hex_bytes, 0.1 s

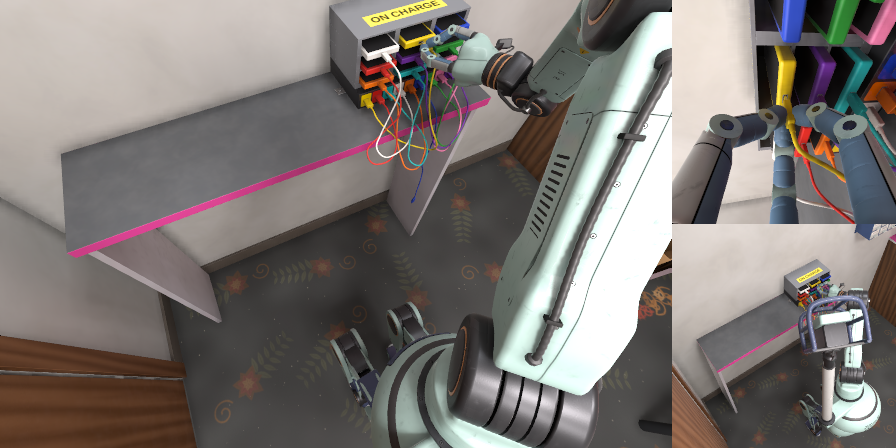R 204 397 646, -62 19 77, -25 87 -42, 3, tips 0 -5 146, 8 11 147, -9 6 147. Base. Head -25 62. Camera 1389, 0 88 47, 100 0 0

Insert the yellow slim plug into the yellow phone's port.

7F980680F800800800FFF800800800800800800800800800800800800800800
